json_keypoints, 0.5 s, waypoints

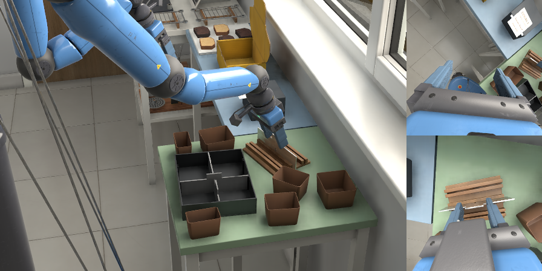R 647 -45 847, 35 4 -94, 10 -99 -1, 54. L 439 291 1006, 34 7 -94, 42 -90 8, 94. Base. Camera -137 -1320 1816, 34 77 -54, 91 -42 -3
{"right": {"points": [605.0, -50.2, 958.8, 643.4, -8.6, 846.8, 650.7, -82.0, 846.3]}, "left": {"points": [398.0, 282.6, 1118.4, 462.8, 239.9, 1010.6, 414.4, 342.7, 1001.1]}, "base": [0.0, 0.0, 0.000]}

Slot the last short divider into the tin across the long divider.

{"right": {"points": [605.2, -50.1, 959.1, 644.8, -20.9, 846.9, 649.7, -69.5, 846.6]}, "left": {"points": [398.0, 282.5, 1118.7, 462.8, 239.9, 1010.8, 414.4, 342.6, 1001.3]}, "base": [0.2, -0.1, 0.000]}
